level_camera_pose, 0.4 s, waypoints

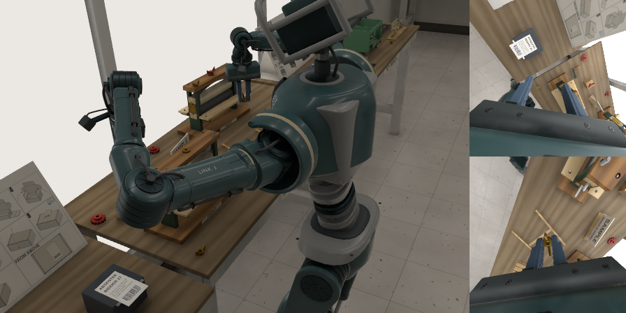R -6 693 1552, 0 100 1, -98 0 -20, 17. L -296 592 989, -21 97 13, -32 -19 93, 58. Base. Camera 986, -3 51 86, 100 5 0
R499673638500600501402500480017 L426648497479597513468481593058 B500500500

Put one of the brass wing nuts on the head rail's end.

R485675621500600500438500421000
